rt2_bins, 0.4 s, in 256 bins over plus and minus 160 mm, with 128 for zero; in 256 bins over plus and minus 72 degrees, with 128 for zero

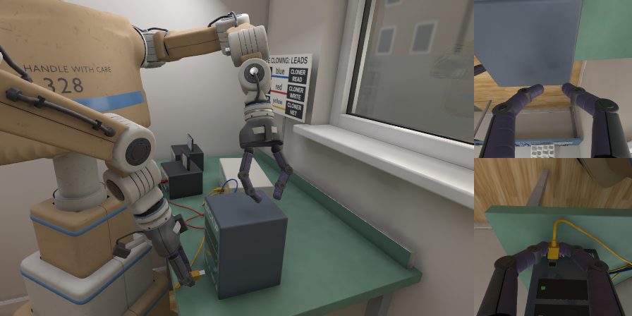R 405 -79 49, 26 25 -93, -69 72 0, 9, tips 0 -12 145, 0 13 146. L 520 34 207, 29 -31 -91, 73 69 0, 25, tips 0 21 146, 0 -21 147. Base. Camera 652 -433 446, -38 87 -33, 91 41 4

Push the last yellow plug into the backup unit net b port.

0 130 129 128 127 129 128 255 128 128 128 128 128 128 127 128 125 128 127 128 215 128 124 128 128 132 128 128 128 128
